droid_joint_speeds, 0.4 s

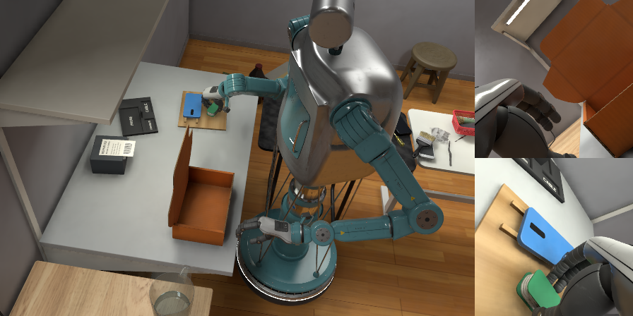R joints -9 13 -6 129 -27 -97 37, 323 -350 832, -19 -24 -95, 78 -62 0, 32, tips 15 23 125, 21 69 126, 4 69 126. L joints -46 36 14 126 -13 4 47, 346 319 902, 65 -17 -74, -72 19 -67, 45, tips 15 -17 124, 21 -77 125, 4 -76 125. Torso joints 339. Base. Camera 643 1044 2054, -21 -66 -73, -97 21 10

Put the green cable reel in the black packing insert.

[0.00, 0.00, 0.00, 0.00, 0.00, 0.00, 0.00, 0.85, 0.005, 0.055, -0.012, -0.002, -0.035, -0.008, 0.000, -0.022, -0.005, 0.00, 0.00, 0.00, 0.00, 0.00, 0.00, 0.00, 0.53, 0.000, 0.000, 0.000, 0.000, 0.000, 0.000, 0.000, 0.000, 0.000, 0.000, 0.000, 0.000, 0.000]
